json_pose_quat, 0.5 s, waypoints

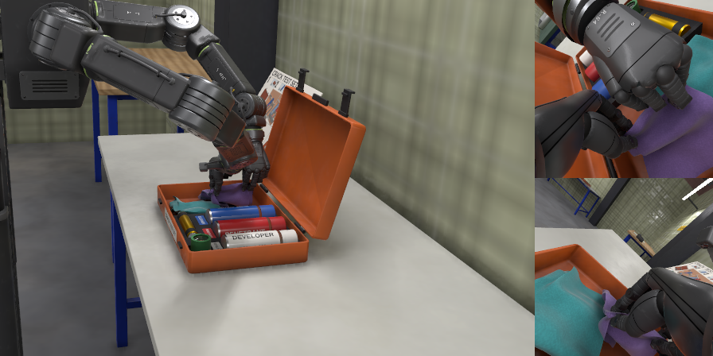R 425 -35 63, -1 29 -96, -2 96 29, 0, tips 12 26 105, 20 36 103, 5 39 105, -9 36 47, -18 35 43. L 507 -36 61, -1 25 -97, -1 97 25, 0, tips 13 -27 105, 20 -39 105, 5 -39 106, -9 -36 47, -18 -35 43. Base. Camera 48 -1492 607, 31 89 -32, 95 -32 5
{"right": {"position": [0.425, -0.035, 0.063], "rotation": [0.003, 0.010, -0.989, -0.146], "gripper": 0.000, "thumb": [0.012, 0.026, 0.105], "index": [0.020, 0.036, 0.103], "middle": [0.005, 0.039, 0.105], "ring": [-0.009, 0.036, 0.047], "little": [-0.018, 0.035, 0.043]}, "left": {"position": [0.507, -0.036, 0.061], "rotation": [0.004, 0.005, -0.992, -0.125], "gripper": 0.000, "thumb": [0.013, -0.027, 0.105], "index": [0.020, -0.039, 0.105], "middle": [0.005, -0.039, 0.106], "ring": [-0.009, -0.036, 0.047], "little": [-0.018, -0.035, 0.043]}, "base": [0.000, 0.000, 0.000]}

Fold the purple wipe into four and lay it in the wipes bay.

{"right": {"position": [0.425, -0.075, 0.032], "rotation": [-0.002, 0.008, -0.978, -0.210], "thumb": [0.015, 0.051, 0.095], "index": [0.015, 0.027, 0.099], "middle": [0.004, 0.027, 0.098], "little": [-0.018, 0.034, 0.044]}, "left": {"position": [0.507, -0.073, 0.032], "rotation": [0.000, 0.005, -0.982, -0.189], "thumb": [0.015, -0.053, 0.094], "index": [0.015, -0.028, 0.100], "middle": [0.003, -0.026, 0.098], "ring": [-0.009, -0.035, 0.047]}, "base": [0.000, -0.001, 0.000]}
